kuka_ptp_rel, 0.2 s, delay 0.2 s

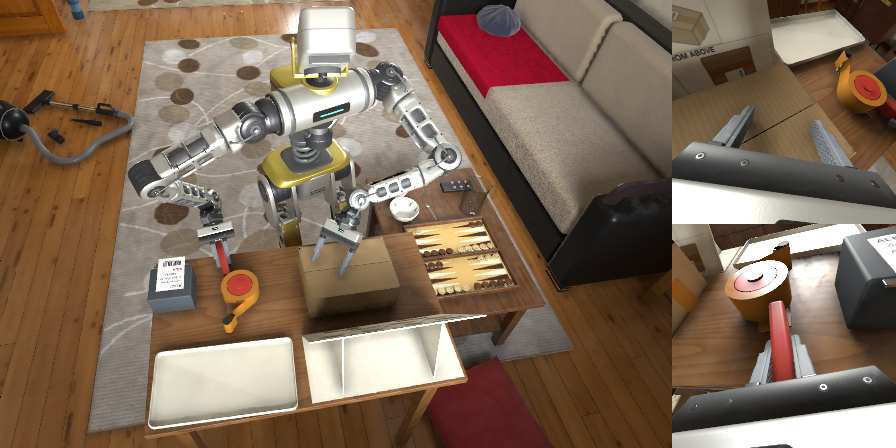R joints 9 78 -117 114 -71 -86 149, 141 -392 19, 85 -14 -51, -16 -99 0, 22. L joints 65 14 -102 108 22 -48 56, 364 -143 120, 37 -65 -66, -87 -49 0, 80. Torso joints 445. Base. Camera 1025 -552 1215, -54 35 -76, 50 86 4

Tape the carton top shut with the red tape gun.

R: PTP_REL {A1 1.09, A2 6.10, A3 1.30, A4 8.30, A5 1.66, A6 0.94, A7 -3.63}
R: GRIP(11.4)
